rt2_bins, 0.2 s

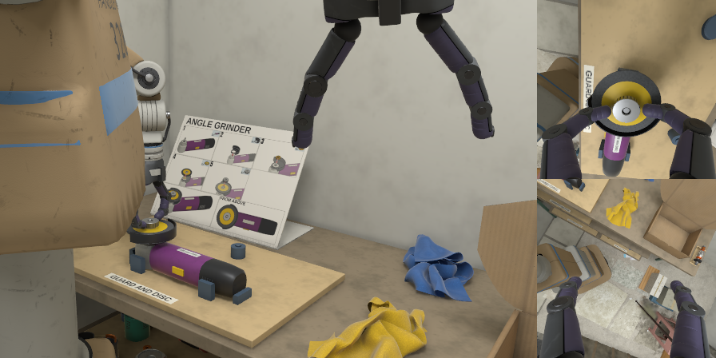R 306 -178 1235, 27 24 -93, 87 -48 13, 126, tips 0 -74 146, 0 74 147. L 207 563 891, 0 0 -100, 67 74 0, 40, tips 0 29 130, 0 -28 130. Base. Camera 53 -583 1316, 33 91 -27, 94 -33 4

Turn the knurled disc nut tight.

0 128 128 128 128 128 128 0 128 128 128 128 128 128 128 128 127 128 128 214 174 128 128 128 128 128 128 128 128 128
